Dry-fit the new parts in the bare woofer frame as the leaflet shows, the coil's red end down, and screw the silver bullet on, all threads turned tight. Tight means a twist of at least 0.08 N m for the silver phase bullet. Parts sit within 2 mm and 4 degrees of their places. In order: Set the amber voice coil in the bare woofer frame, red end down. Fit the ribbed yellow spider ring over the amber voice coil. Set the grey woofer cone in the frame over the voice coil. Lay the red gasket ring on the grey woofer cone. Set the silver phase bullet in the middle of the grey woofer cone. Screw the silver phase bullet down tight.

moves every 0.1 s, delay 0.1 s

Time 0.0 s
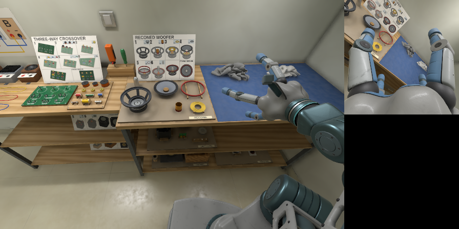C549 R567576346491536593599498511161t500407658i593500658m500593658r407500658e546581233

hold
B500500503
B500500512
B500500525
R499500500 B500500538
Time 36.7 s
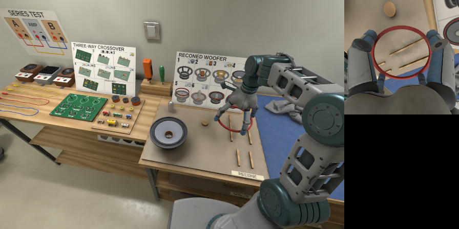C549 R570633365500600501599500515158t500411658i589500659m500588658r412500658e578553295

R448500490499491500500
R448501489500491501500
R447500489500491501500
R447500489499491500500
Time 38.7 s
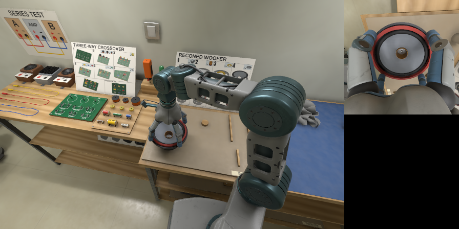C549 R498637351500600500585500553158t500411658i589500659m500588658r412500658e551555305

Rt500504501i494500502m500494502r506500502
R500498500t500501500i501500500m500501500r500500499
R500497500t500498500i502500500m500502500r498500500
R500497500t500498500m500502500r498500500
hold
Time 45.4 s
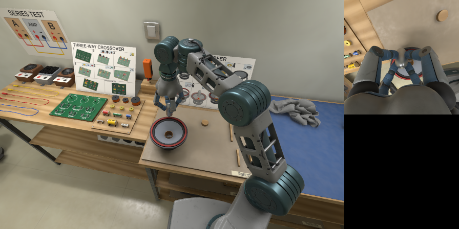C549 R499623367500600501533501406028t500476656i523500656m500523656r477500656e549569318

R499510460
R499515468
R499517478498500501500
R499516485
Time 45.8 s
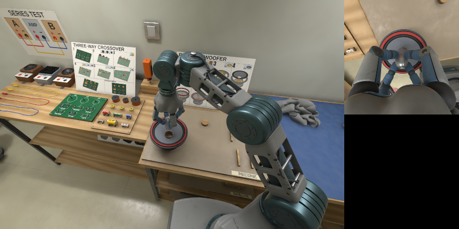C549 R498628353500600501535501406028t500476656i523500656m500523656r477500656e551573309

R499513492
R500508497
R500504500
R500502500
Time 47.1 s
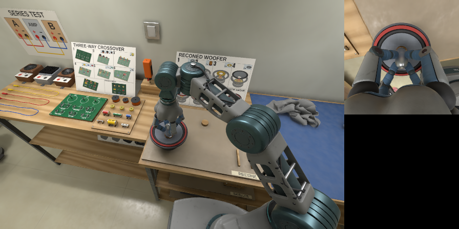C549 R498634351500600500535500406028t500476656i524500656m500523656r477500656e551578308

R500505500
R500505500
R500505500
R500505500
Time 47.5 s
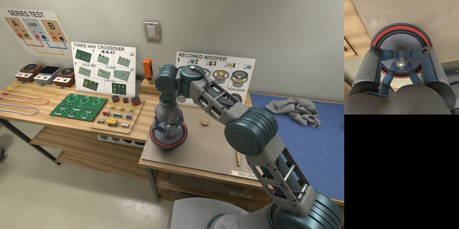C549 R498637351500600500535500406028t500476656i524500656m500523656r477500656e551580308

R500505500
R500505500
R500505500
R500506499
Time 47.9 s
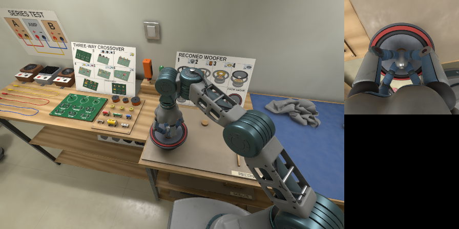C549 R498639351500600500535500406028t500476656i524500656m500523656r477500656e551583308

R500505499
R500502500
hold
hold
R501502501500524500500
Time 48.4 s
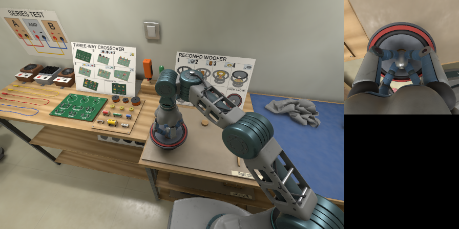C549 R498640351500600500535500406028t500476656i523500656m500523656r477500656e551584308

R501502501500548500500
R501502500500557500500e498502485
R501502500500558500500
R501502500500559500500
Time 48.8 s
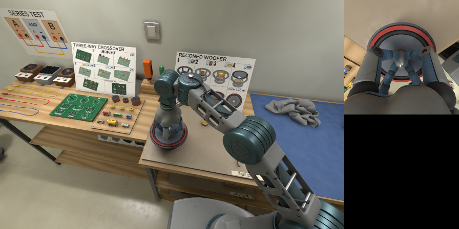C549 R498640351499600500460500408028t500476656i523500656m500523656r477500656e550583303

R501502500500559500500
R500502500500558500500e497493495
R501502501499558499500e501481502
R501502501499558499500e504474504
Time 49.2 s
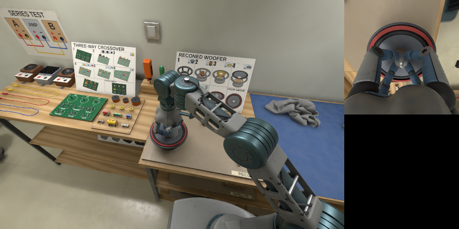C549 R498641351500600500404500471028t500476656i523500656m500523656r477500656e549579301

R501502500500558500500e504476503
R501502500500558500500
R501502500500558500500
R501502500500558500500
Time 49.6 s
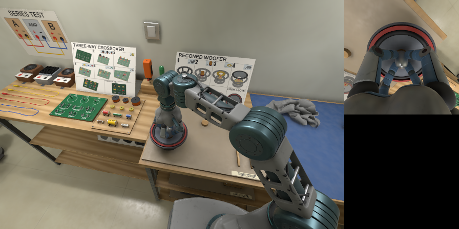C549 R498641351499600500416499554028t500476656i523500656m500523656r477500656e551573302

R501502500500558500500
R501502500499558500500
R501502500499558500500
R501502500500558500500
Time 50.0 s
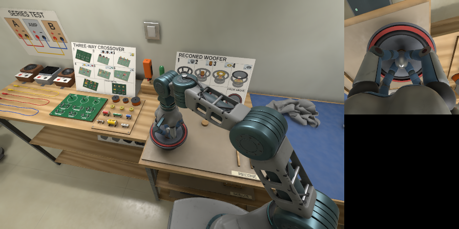C549 R498641351500600500486500599028t500476656i523500656m500523656r477500656e551573302

R501502500500558500500
R501502500499558500500
R501502500499558500500
R500502500500558500500
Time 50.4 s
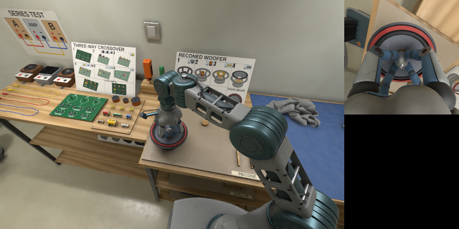C549 R498641351500600500566500575028t500476656i523500656m500523656r477500656e551573302

R500502500500554500500
R500502500500534500500
R500502500500513500500
hold
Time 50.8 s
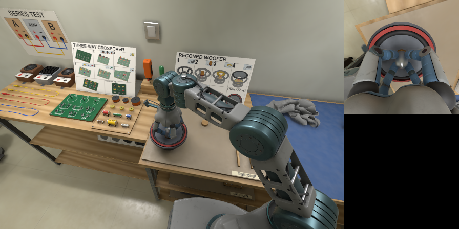C549 R498641351500600501595500532028t500476656i523500656m500523656r477500656e550573302

hold
R500500500500500500500
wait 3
R500501500t500506498i488499495m500489495r515499493
R500502500499499500500t500502499i495500498m500495498r506500497
Rt500499500i501500500m500501500r499500500
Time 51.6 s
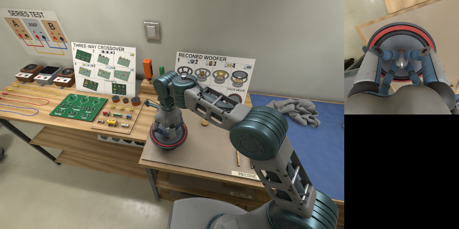C549 R498641351500600500595500532029t500476656i524500656m500523656r477500656e551573302

R500502500500496500500t500497500i503500500m500503500r497500500
R500502500500477500500
R500501500500456500500
R500500501500446500500r499500500
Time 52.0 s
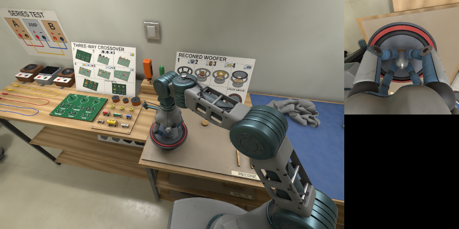C549 R498641351500600500579500562034t500473656i527500656m500526656r474500656e551572302

R500500500500444500500i501500500m500502500r498500500e500499501
R500500500500443500500t500498501i502500501m500503501r497500501
R501500500500443500500i503500501m500503501r497500501
R500500500500444500500t500498501m500503501
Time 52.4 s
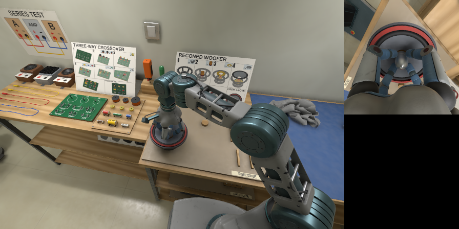C549 R498641351500600500505500600038t500471657i528500657m500528657r472500657e551571302

R500500500500444500500
R500499500500444500500t500499500r499500500e500500500
R500500500500444499500i501500500r499500500
R500500500501444500500t500499500
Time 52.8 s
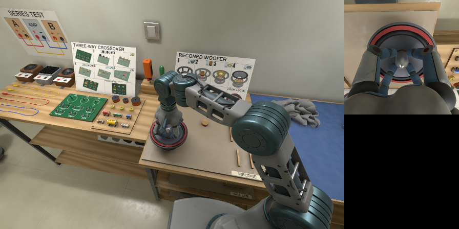C549 R498641351500600500429500571041t500470657i530500657m500530657r470500657e551570303

R500500500500444500500
R501500499500444500500e501498500
R500500500500443500500
R500499500500444500500
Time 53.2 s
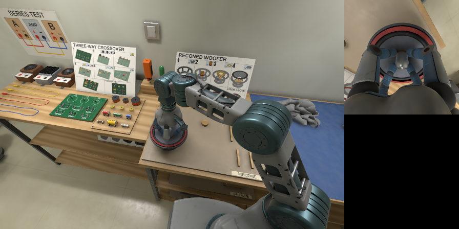C549 R498641351500600500400500493041t500470657i530500657m500530657r470500657e551568303

R500500500501444500500
R499501500501444500500e499500499
R500500500500444500500
R500500500500444499500
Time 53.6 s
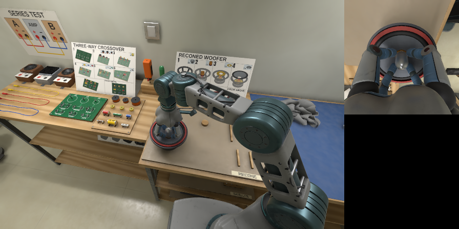C549 R498641351500600500438499421041t500470657i530500657m500530657r470500657e551568304

R500500500501444500500
R500499499500443500500e500500499
R500499500500447500500
R500500500500467500500
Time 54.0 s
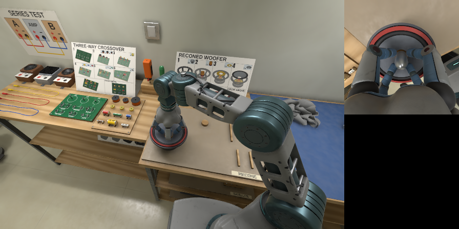C549 R498641351500600500516500401041t500470657i530500657m500530657r470500657e551567304

hold
hold
R500500500
R500500500500500500500t500504500i495500500m500496500r505500500
R500500500
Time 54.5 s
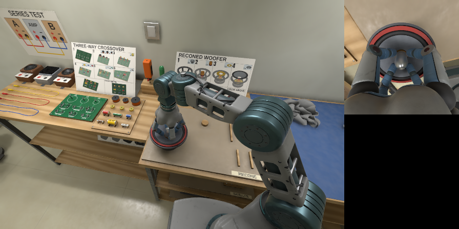C549 R498641351500600500526500403041t500470657i530500657m500530657r470500657e551567304

Rt500504500m500496500
Rt500500501i499500500m500499500r501500500
R500500500500505500500t500503499i495500498m500495498r505500498
R500500500500525500500t500506497i490500496m500491496r510500496
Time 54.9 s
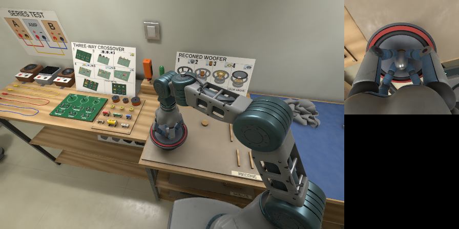C549 R498641351500600500524500403033t500474658i525500657m500526657r474500657e551567304

R500500500500545500500t500508496i488500495m500488495r513500494
R500500500500555500500t500506497m500490496r511500495e501503498
R500499500500558500500t500506497i489500494m500489495r513500494
R500499500500559500500t500507497i487500494m500488495r514500494
